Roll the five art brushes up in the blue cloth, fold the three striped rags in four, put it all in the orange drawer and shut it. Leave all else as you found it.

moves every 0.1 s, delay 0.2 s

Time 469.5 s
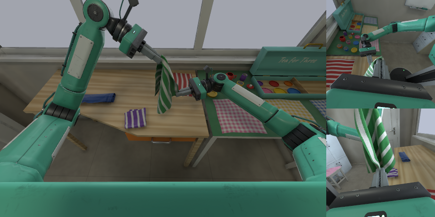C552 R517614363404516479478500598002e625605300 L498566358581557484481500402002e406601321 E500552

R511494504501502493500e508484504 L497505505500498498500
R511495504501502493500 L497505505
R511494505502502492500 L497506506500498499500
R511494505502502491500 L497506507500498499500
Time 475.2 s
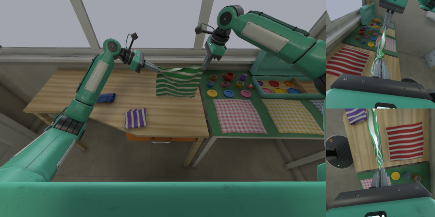C553 R549597388479598500500500600002e622555319 L494598388588547501507488401002e408614313 E500552

L499499499488494500500
L500499499487493500500
L500498499486492500500
L500498499485492500500
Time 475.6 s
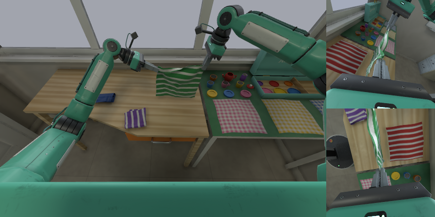C553 R549597388479598500500500600002e622555319 L494598388588547500515473405002e408614313 E500552

L499498499485492499500
L499499499485492499500
L499499499485492500500
L500499499484492500500
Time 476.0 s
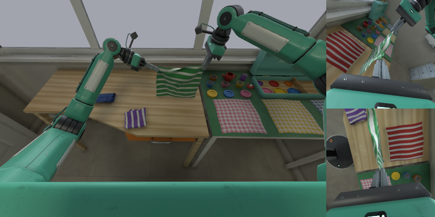C553 R549597388479598500500500600002e622555319 L494598388588547501525454415002e408614313 E500552

L500499498484492500500
L499499498484492500500
L499498499485492500500
L499498499486492500500
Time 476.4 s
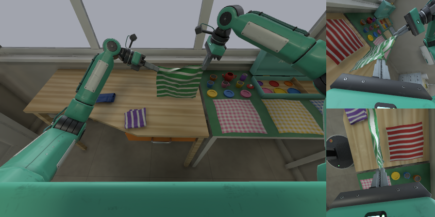C553 R549597388479598500500500600002e622555319 L494598388588547500535434433002e408614313 E500552

L500498499486492500500
L499499499486492500500
L499499499486493500500
L499499499486493500500
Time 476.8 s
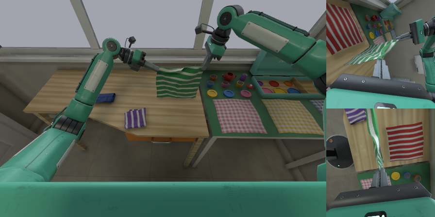C553 R549597388479598500500500600002e622555319 L494597388588547501541423451002e408614314 E500552

L500498499486493500500
L500498498487492500500
L499499498486492500500
L499499499486492500500e498497501
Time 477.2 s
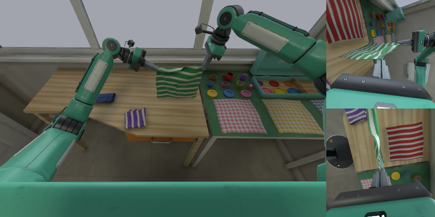C553 R549597388479598500500500600002e622555319 L494597388588547500545416471002e408614314 E500552

L499498499485493500500
L499498499485492500500
L500499499486492500500
L500499499486492500500
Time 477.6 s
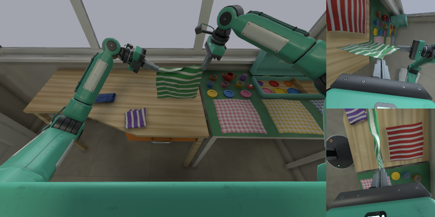C553 R549598388479598500500500600002e622556319 L494597388588547500547412495002e407613314 E500552

L499499499487493500500
L499499499492496500500
hold
L500499498499500499500
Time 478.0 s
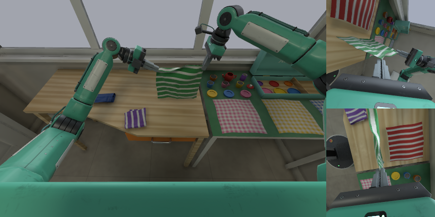C553 R549598388479598500500500600002e622556319 L494597388588547501547413517002e407613314 E500552

hold
L500499499500500500500
hold
L499499499499499500500
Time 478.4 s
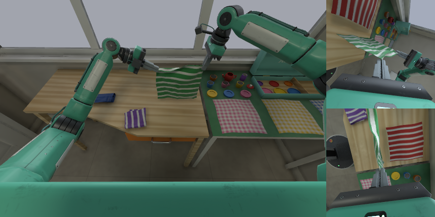C553 R549598388479598500500500600002e622556319 L494597388588547500546413518002e407613314 E500552

L499499499494496500500
L499498499489494500500
L500498499486493500500
L500499498486493500500
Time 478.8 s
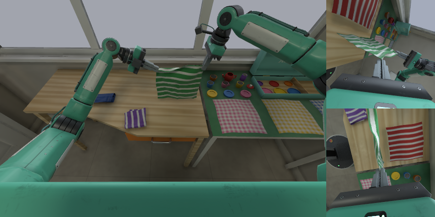C553 R549598388479598500500500600002e622556319 L494597388588547501545415527002e407613314 E500552

L499499498486493500500
L499499499486492500500
L499498499486492500500
L499499499486492500500
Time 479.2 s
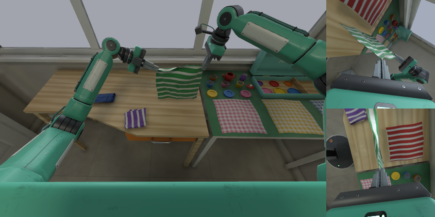C553 R549598388479598500500500600002e622556319 L494597388588547500541423549002e407613314 E500552

L499499499486492500500
L500499499485492500500
L500498499484492500500
L499498499483491500500
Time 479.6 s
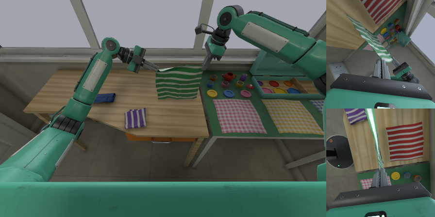C553 R549598388479598500500500600002e622556319 L494597388588547501534435568002e407613314 E500552

L499499499483491500500
L499499498484491500500
L499499498484491499500
L499498499484491500500
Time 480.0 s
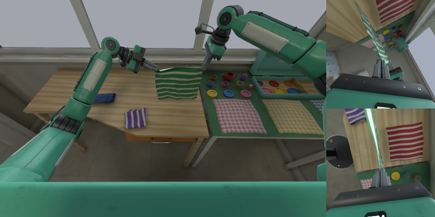C553 R549598388479598500500500600002e622556319 L493597388588547500526452584002e407613314 E500552

L499499499485492500500
L500499499486493500500
L500499499486493500500
L499498499487493500500
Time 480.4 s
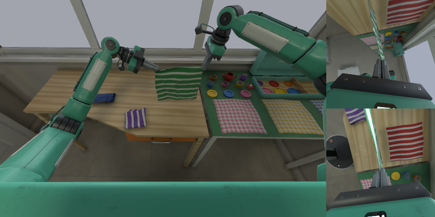C553 R549598388479598500500500600002e622556319 L493596388588547501515471595002e407613314 E500552

L499498499489494500500
L499499499490495500500
L499499499491495500500
L499499499494496500500
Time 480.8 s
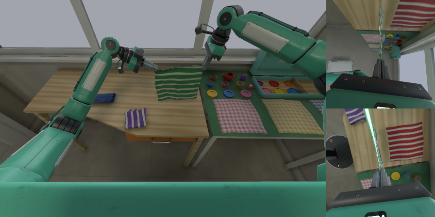C553 R549598388479598500500500600002e622556319 L493596388588547500505491599002e407612314 E500552

L499499499496497500500
L500499498497499500500
hold
hold
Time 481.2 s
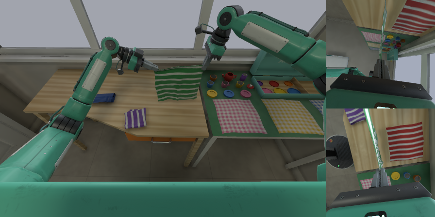C553 R549598388479598500500500600002e622556319 L493596388588547501500498600002e407613314 E500552

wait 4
R500500499 L499500499500499500500
R500501499
R500502498 L499501499
R500503498 L499502499499500500500
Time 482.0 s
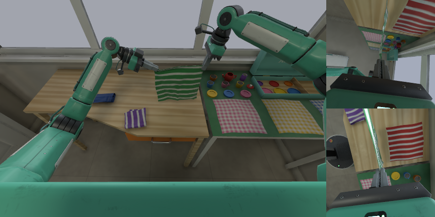C553 R549598388479598500500500600002e622556319 L493596388588547501500499600002e406613314 E500552

R500504498 L499503498
R500504498 L499504498
R500504498 L499504498
R499504498 L499504498
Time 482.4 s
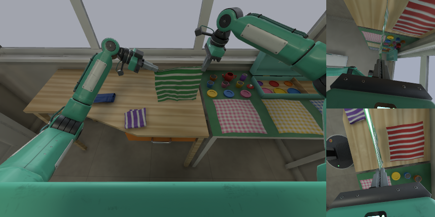C553 R549600388479598500500500600002e622557319 L493598388588547500500499600002e406613313 E500552

R499505498 L499503498
R500505497 L499504498
R500504496 L499504497
R500504494 L499504495499499500500
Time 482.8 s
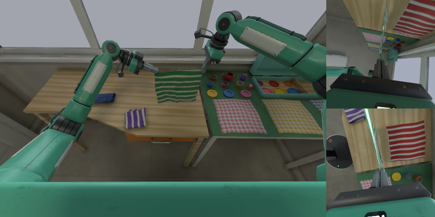C553 R549602387479598500500500600002e623558319 L493600388588547500500499600002e406614312 E500552

R500504493 L499503493
R500505491 L499504491500500500500
R500505490 L500505490
R500505489 L500505489
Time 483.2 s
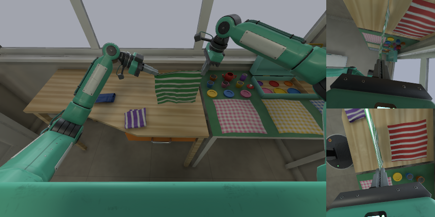C553 R549604385479598500500500600002e624559318 L493602386588547501499500600002e405616310 E500552

R500504489 L499505488
R499505488e504501497 L499505488
R499506488e503500497 L499506489e494504494
R500507488 L499507489
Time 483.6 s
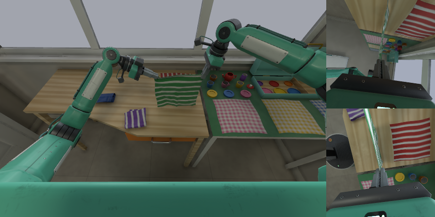C552 R549607381479598500500500600002e627560316 L493604381588547501499500600002e403619307 E500552

R500507488 L499508488
R500509488 L500509487
R500510487 L500509486
R500511486 L499510486
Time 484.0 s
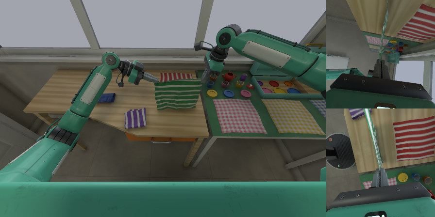C552 R549610377479598500500500600002e629561314 L493608377588547501499500600002e401621304 E500552

R500511485 L499511485
R499512485 L499512485
R500512485 L499512485
R500512485 L499512485
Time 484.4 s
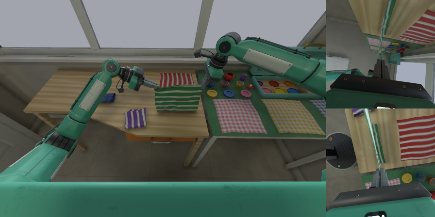C552 R549615371479598500500500600002e632564311 L493613371588547501499500600002e399625299 E500552

R500513484 L500512484
R500514484 L500513484
R500513484 L499513484
R500512485 L499513484
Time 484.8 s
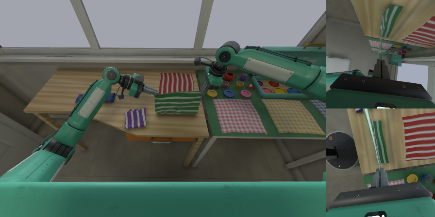C552 R549621364479598500500500600002e635566308 L493619365588547501499500600002e397629293 E500552

R499513484 L499513484
R500513485 L499512485
R500512486 L500512486
R500511486e502501497 L500512486
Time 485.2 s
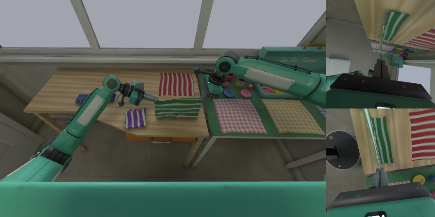C552 R549626359479598500500500600002e637569305 L493624360588547501499500600002e395632287 E500552

R500511487 L499511487
R500510487 L499510487
R500510488 L499509488
R500509490 L500509489
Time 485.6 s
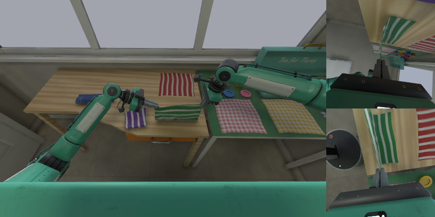C552 R549632353479598500500500600002e639570303 L493629354588547501499500600002e393634282 E500552

R500508491 L500508491
R500506491 L499507492
R500505493 L499505493
R499504494 L499504494
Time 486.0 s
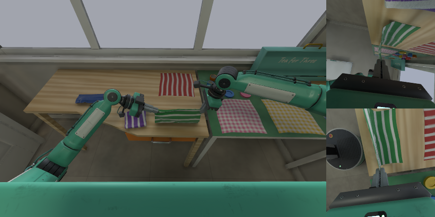C552 R549635350479598500500500600002e640571302 L493633350588547501499500600002e392635278 E500552

R500503496 L500503495
R500501497
hold
L499499499
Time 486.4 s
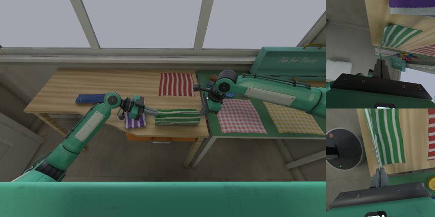C552 R549637348479598500500500600002e640572301 L493635348588547501499500600002e392636277 E500552

hold
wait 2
R500501499 L499501499
R500502499499499500500 L499502498499500500500
R500504498 L500504498498500501500
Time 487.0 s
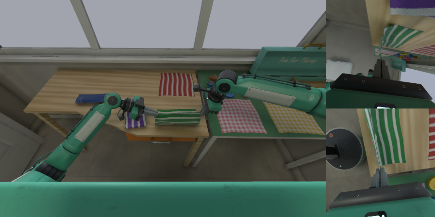C552 R549637348479598500500500600002e640572301 L493635348588547501499500600002e392636277 E500552

R500504498498500499500 L500505499
R500505499 L499505499498500501500
R499505499498500500500 L499505499498500501500
R499505500497500500500 L499505500498500501500
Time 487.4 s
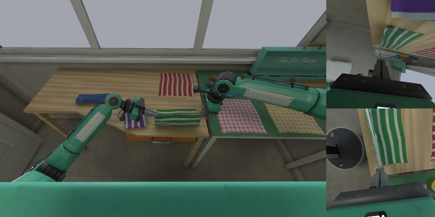C552 R549640348479598498500502600002e639573302 L493637348588548499499503600002e392636276 E500552

R500504501496500500500 L500505501497500502500
R500504502496500500500 L500505502496500502500
R500505503495500500500 L499505503495500503500
R500505505494500500500 L499505505495500503500
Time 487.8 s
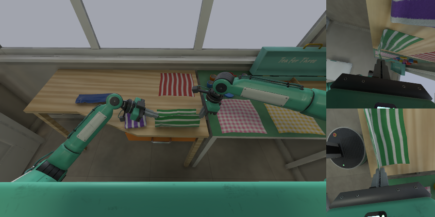C552 R549642349479598493499507600002e638574303 L493639349587550497499507600002e393636278 E500552

R500505506493500500500 L500505506494501503500
R500505507493500500500 L500506507494501503500
R500505507493500500500 L499506508494500503500
R500505507492500499500 L499506508494500503500
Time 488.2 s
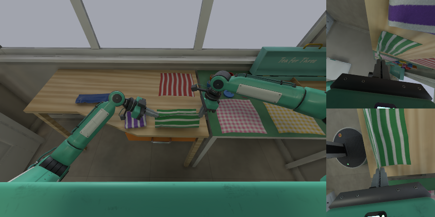C552 R549645352479596482499518598002e635576306 L493642352584553492500516599002e394635282 E500552

R500505508492500499500 L500506508493501504500
R500505508493500500500 L500506508494501504500
R500505508493500500500 L499506508494501503500
R500505507493500500500 L499505507494500503500
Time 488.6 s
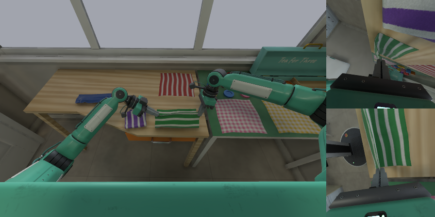C552 R549647355479594473499528596002e630578310 L493645355582556486500524597002e397633287 E500552

R500504506494500500500 L500505507495500503500
R499505506495500500500e488502509 L500506507496501503500
R500506507495500500500e487502510 L500507507495501503500
R500506507495500500500 L499508508495501503500
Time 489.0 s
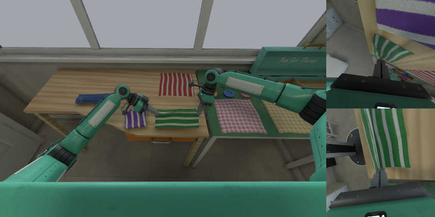C552 R549650358479591464499537593002e625580314 L493648358580558481499532595002e400632291 E500552

R500507507495501499500 L499508508496501503500
R500507507495500499500 L500508508496501502500
R500508508495500500500 L499508508495501503500
R500508508494500500500 L499508508495501503500
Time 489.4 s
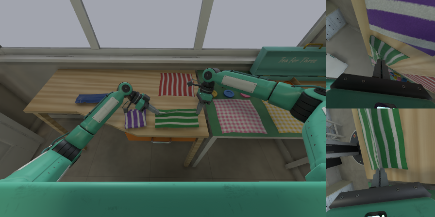C552 R549653361479588457500544590002e620581317 L493651362577559476499538592002e403630296 E500552

R500508508494500500500 L500508509496501503500
R500507507495500500500 L500508508496501502500
R500506507496500500500 L499508507496501502500
R500506506497500499500 L499507506496501502500
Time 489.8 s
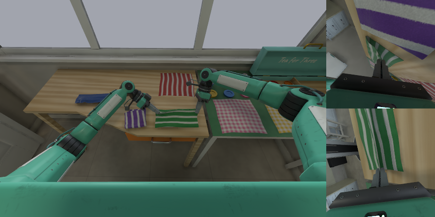C553 R549656365479584450499551586002e614584320 L493655366575560471499544590002e407628300 E500552

R500505505497500499500 L499506506497501502500
R500504504497500500500 L500505505498501502500
R500503504498500500500 L500503504498501502500
R500502502499500500500 L499502503
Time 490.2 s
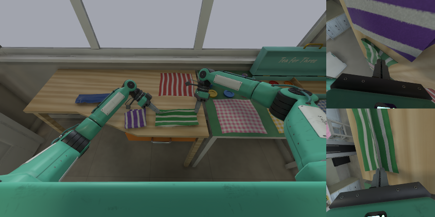C553 R549659367479581445500556583002e608586323 L494658369573560467500549587002e411626303 E500552

R500501501499500500500 L499501501
hold
hold
hold
